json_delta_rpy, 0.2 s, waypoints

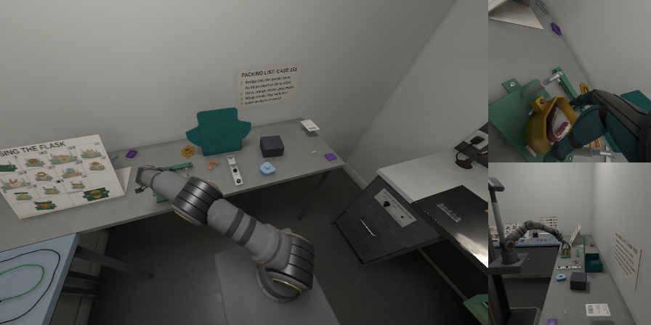R 546 314 67, -2 -20 -98, 100 -4 -2, 81, tips 12 -9 104, 18 89 104, 3 88 106. Base. Camera 15 135 705, 63 -21 -74, -32 -95 0

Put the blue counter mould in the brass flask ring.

{"arm": {"position": {"x": -0.1, "y": 0.9, "z": 25.4}, "rotation": {"roll": 0.3, "pitch": -0.1, "yaw": 0.0}, "thumb": {"thumb_x": 1.0, "thumb_y": -0.8, "thumb_z": -0.6}, "index": {"index_x": -0.1, "index_y": 0.0, "index_z": 0.6}, "middle": {"middle_x": 0.0, "middle_y": 1.8, "middle_z": -0.8}}, "base": {"forward": -0.6, "left": 0.9, "turn_left": 0.0}}
